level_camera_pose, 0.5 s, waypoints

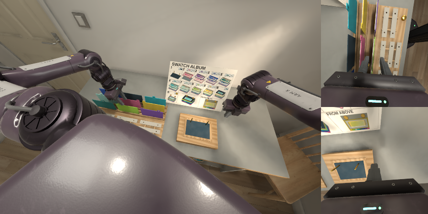R 385 600 314, 1 100 0, 98 0 -21, 0. L -227 581 403, 25 97 -7, -20 -2 -98, 32. Base. Head 39 58. Camera 753, 0 85 53, 100 0 0
R596650329501600500598500479000 L443645351525597493480498402032 B500500500 E500500

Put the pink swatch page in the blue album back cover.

L446652363
